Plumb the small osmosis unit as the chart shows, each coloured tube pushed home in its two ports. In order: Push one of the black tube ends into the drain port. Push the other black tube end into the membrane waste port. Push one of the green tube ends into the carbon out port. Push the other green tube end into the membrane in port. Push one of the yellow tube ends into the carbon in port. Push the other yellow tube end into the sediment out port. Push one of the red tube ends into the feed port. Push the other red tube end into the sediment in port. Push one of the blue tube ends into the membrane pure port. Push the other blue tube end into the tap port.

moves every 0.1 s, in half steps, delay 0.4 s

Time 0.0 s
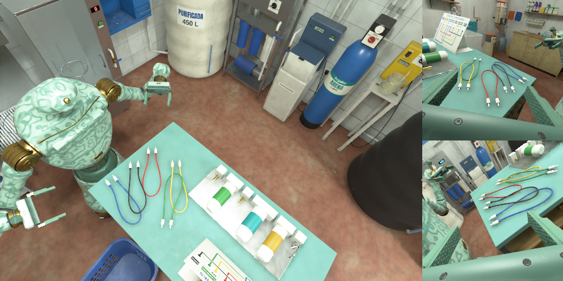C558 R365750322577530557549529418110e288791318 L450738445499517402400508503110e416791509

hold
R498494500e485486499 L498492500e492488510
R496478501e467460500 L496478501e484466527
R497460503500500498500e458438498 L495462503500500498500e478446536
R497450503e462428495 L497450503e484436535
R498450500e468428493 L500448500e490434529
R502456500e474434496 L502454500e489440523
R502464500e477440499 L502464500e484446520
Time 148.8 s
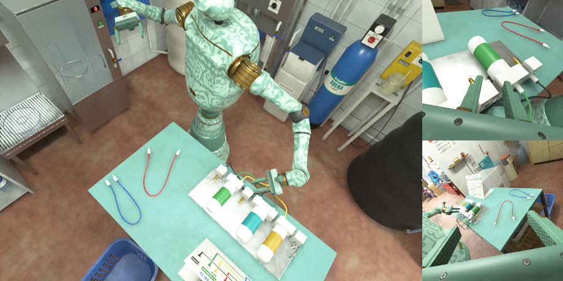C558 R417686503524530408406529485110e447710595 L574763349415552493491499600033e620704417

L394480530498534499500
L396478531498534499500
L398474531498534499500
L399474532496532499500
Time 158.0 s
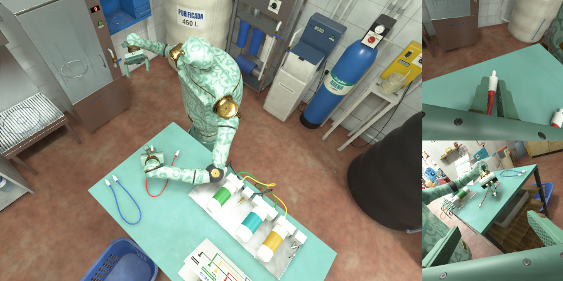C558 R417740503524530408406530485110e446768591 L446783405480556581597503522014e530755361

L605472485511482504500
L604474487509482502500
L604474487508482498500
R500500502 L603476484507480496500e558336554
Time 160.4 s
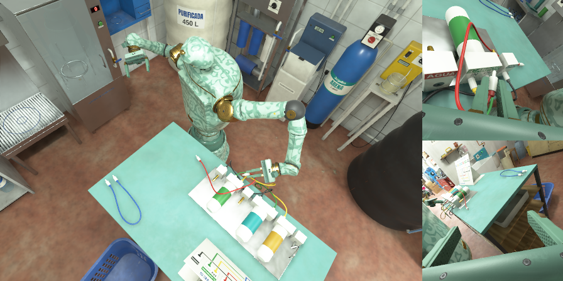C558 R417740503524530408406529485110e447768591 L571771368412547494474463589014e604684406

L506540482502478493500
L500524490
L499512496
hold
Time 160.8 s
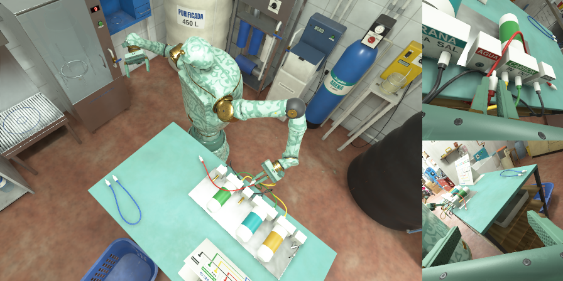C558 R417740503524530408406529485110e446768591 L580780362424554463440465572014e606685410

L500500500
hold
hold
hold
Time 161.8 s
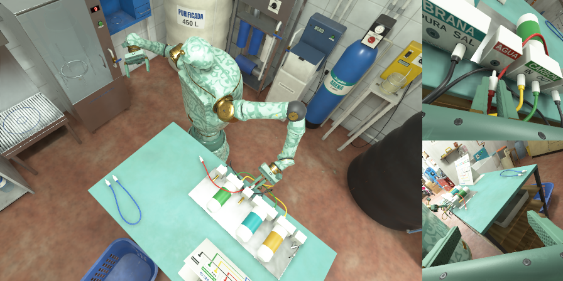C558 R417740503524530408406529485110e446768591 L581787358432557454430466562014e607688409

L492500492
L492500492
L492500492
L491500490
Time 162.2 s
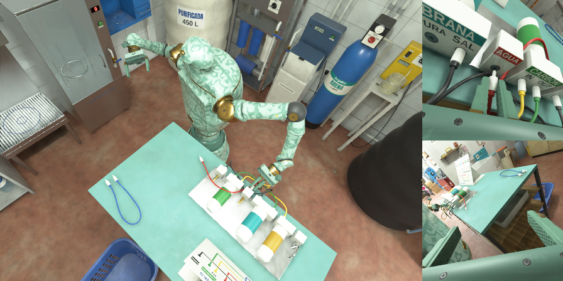C558 R417740503524530408406529485110e446768591 L579787356432555452429466562014e608690408

L491502488
L489502488
L489502488
L488502486
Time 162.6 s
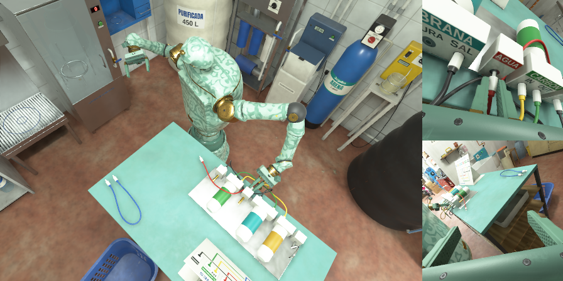C558 R417740503524530408406529485110e446768591 L578787355432555452429466562014e608690408

L486502485
L485502481
L486502483
L486502483
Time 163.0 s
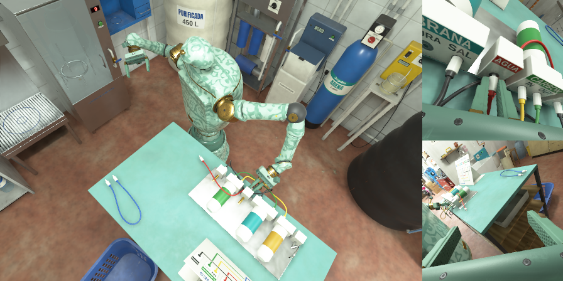C558 R417740503524530408406529485110e446768591 L577787354432555452429466562014e607690407

hold
L497502497500500500500
L497502497499498502500
hold
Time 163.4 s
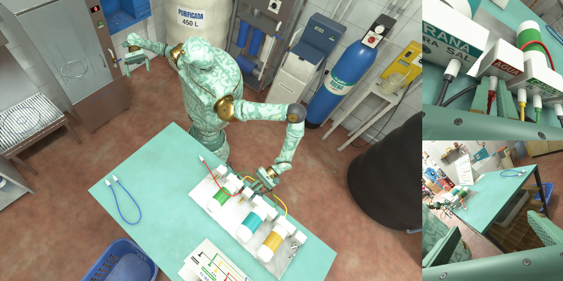C558 R417740503524530408406529485110e446768591 L576787353432556453429466562014e607689406

hold
L495502495500500500500
hold
L495502497498498500500
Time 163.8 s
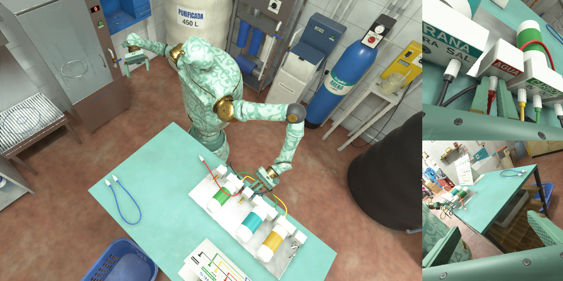C558 R417740503524530408406529485110e446768591 L576787353432557454429466562014e607689406

L498502499
L500502500
L502502501
L503502503
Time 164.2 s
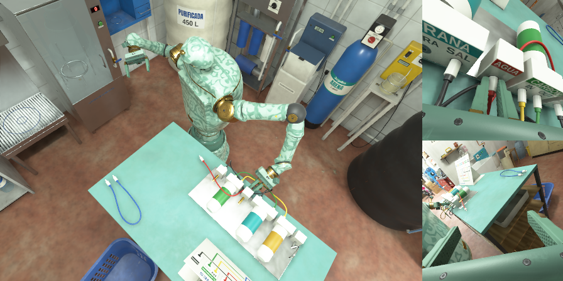C558 R417740503524530408406529485110e446768591 L576787353432556453429466562014e607689406

L503502503500500500500
hold
hold
hold
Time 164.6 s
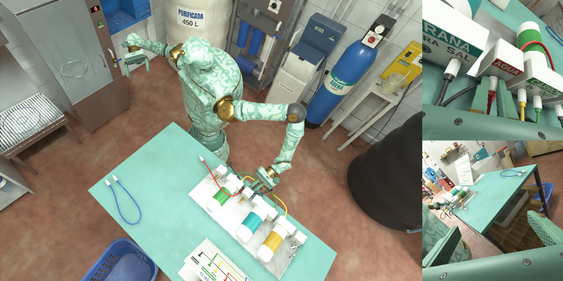C558 R417740503524530408406529485110e446768591 L576787353432555452429466562014e607690407

hold
hold
hold
L500500500500500500500
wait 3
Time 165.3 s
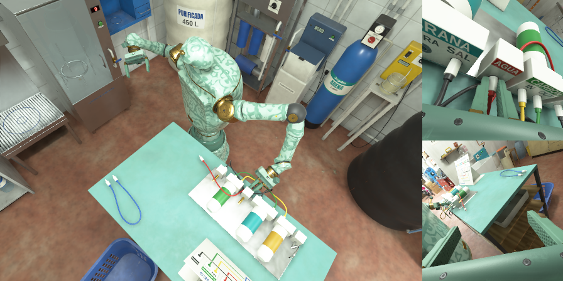C558 R417740503524530408406529485110e446768591 L576787353432555452429466562014e608690407

L502500501500500500510
hold
hold
hold
L500496500500500500509
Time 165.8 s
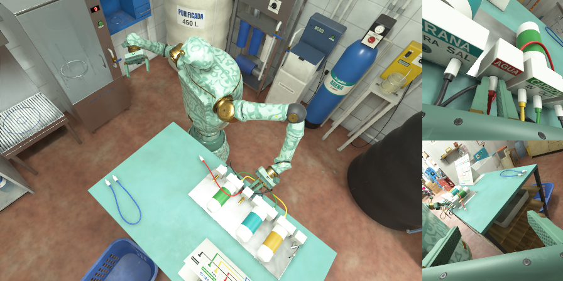C558 R417740503524530408406529485110e446768591 L576787353432555452429466562014e608690407

L503482505
L507466511500502500500
L506446515500510500500
L502432516500518500500
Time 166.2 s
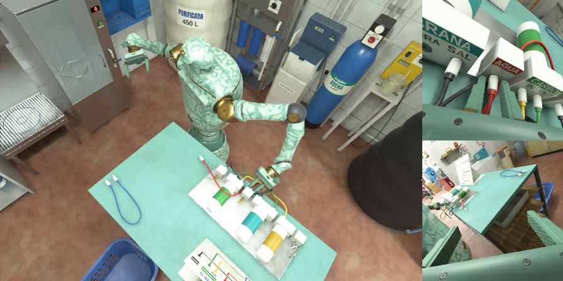C558 R417740503524530408406529485110e446768591 L576787353432555452429466562033e608690407

L494428516500528500500
L485428514500538500500
L478436511500544500500e470472485
L476448510500546502500
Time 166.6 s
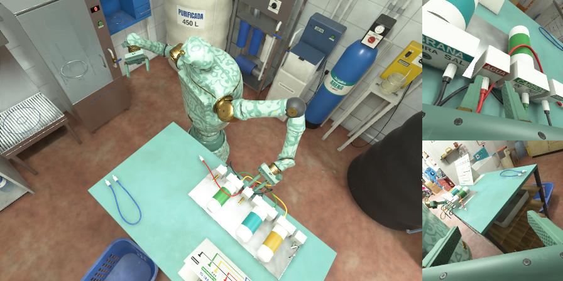C558 R417740503524530408406529485110e446768591 L577778355430555455432466565033e605684410

L481466507500538502500
L489480505500524502500
L495490503500512502500
hold
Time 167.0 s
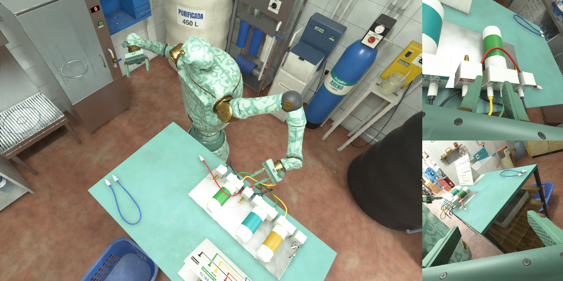C558 R417740503524530408406529485110e446768591 L574763358420556477452466581033e598675410

hold
hold
L500500500
hold
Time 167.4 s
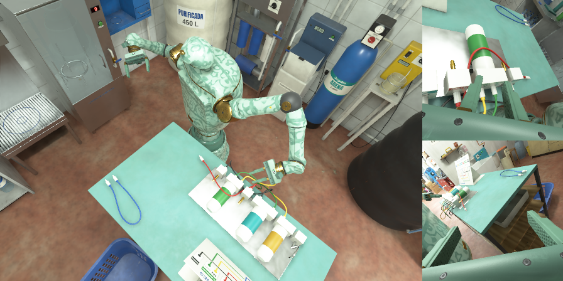C558 R417740503524530408406529485110e446768591 L572760359417555490466465587033e596674408

L498500500
hold
L498500500
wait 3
L496500501500502500500
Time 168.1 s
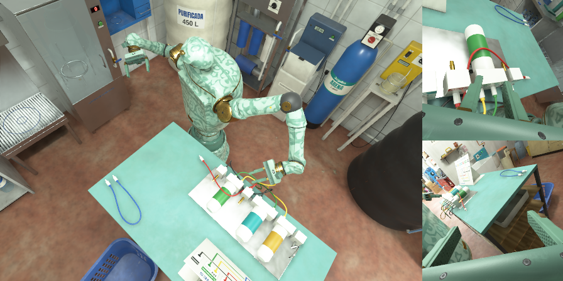C558 R417740503524530408406529485110e446768591 L571760359417555490466465587033e597674408

L488500501500506500500
L475500500502512501500
L464500503505520503500
L452500505507526502500
L441500510507532502500
L434502516509538504500
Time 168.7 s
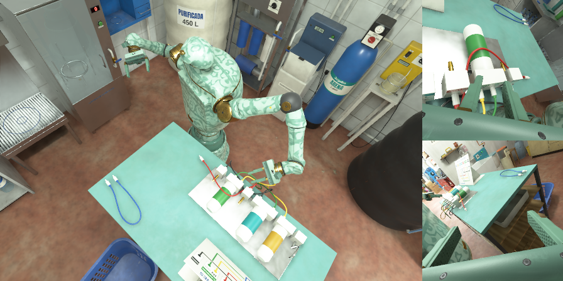C558 R417740503524530408406529485110e446768591 L570760359417555491468465588033e596674407

L429502521511542504500e478512450
L424504526511546504500e475514446
L422504535514550505500e477520446
L425502540514552505500e477526446
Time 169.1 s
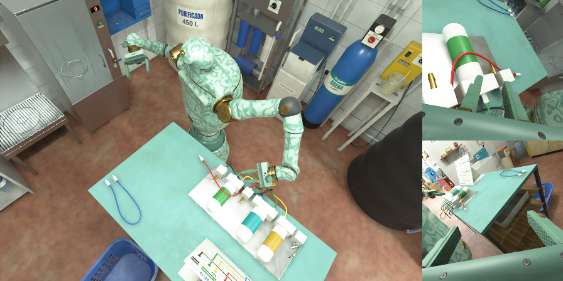C558 R417740503524530408406529485110e446768591 L560760360416554510486461591033e594676401

L431502545514554505500e475530446
L434500549514556507500e475536446
L440500551512558507500e477542446
L448498549508556506500e478544450
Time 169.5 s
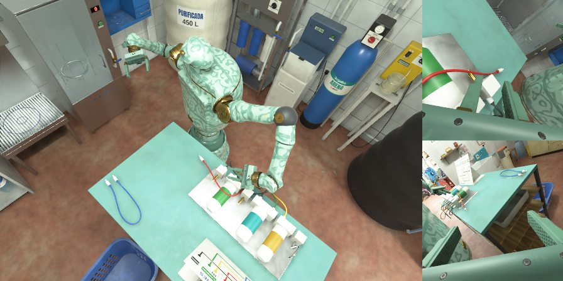C558 R417740503524530408406529485110e446768591 L543761366424549543518453586033e589679390

L455498546506554507500e479548454
L461496542502552510500e480554458
L468496537500548510500e483556463
L472494529496544511500
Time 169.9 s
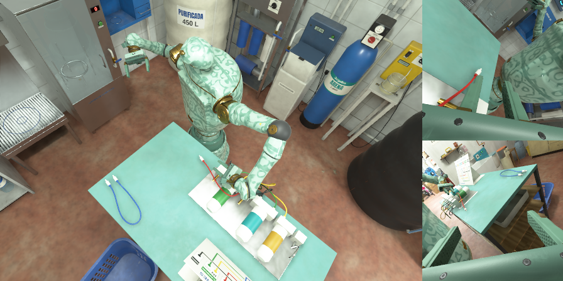C558 R417740503524530408406529485110e446768591 L528761377448540576554447565033e584687378

L476494522493540514500
L479496515489532515500e493558479
L481496507487526513500e501558485
L484494500485520514500e506558490
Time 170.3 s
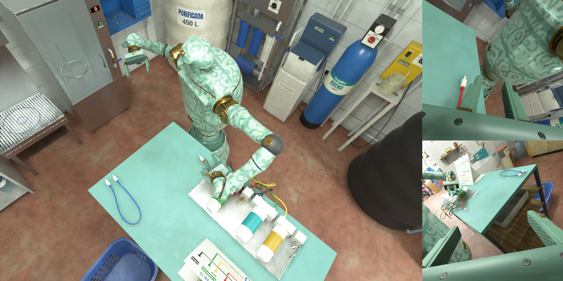C558 R417740503524530408406530485110e446768591 L520761386480536591578449537033e579698369

L486494493483514514500e509556494
L489494488480508513500e512552497
L492494483480502513500e513548503
L493492479482498510500e514544507
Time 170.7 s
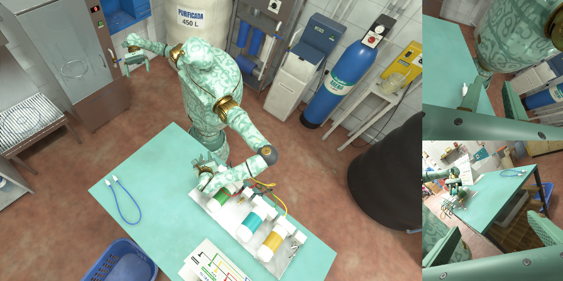C558 R417740503524530408406529485110e446768591 L515760390500542591590459518033e578711364

L497492478482494510500e514542505
L501494477483492508500e518536508
L503494479485490508500e517530510
L503494479487490505500e517524510
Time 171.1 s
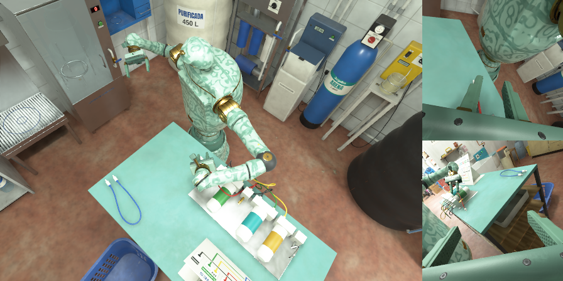C558 R417741503524530408406530485110e446768591 L512759387502554584594471517033e580722363

L504494481489490505500e513520509
L506494484490490502500e513516509
L505496488492492502500
L504498491496496501500
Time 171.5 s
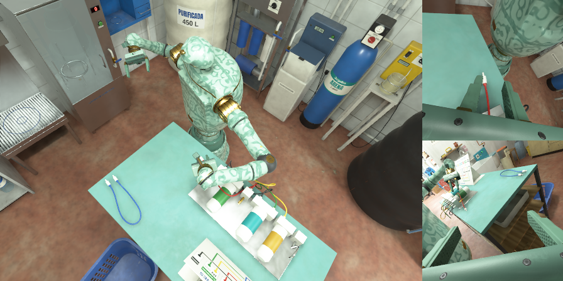C558 R417741503524530408406529485110e447768591 L512758382493564576595480526033e583731365

L503498495498498500500
hold
hold
hold
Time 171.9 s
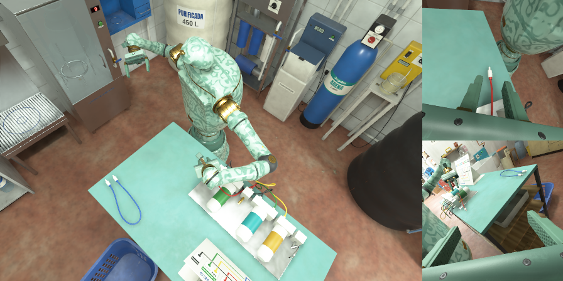C558 R417740503524530408406529485110e446768591 L513756378485569571593485534033e586734367

hold
L501518512499494502500
L500538525497490505500
L502548533495488505500
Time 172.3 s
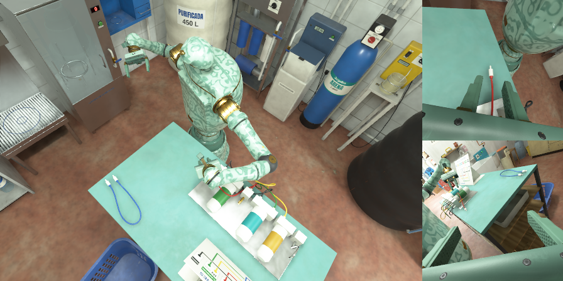C558 R417740503524530408406529485110e446768591 L513756377485570570592485535033e586735368

L501554537495486505500
L501556537494486508500
L501554537494486508500
L503554536496486507500
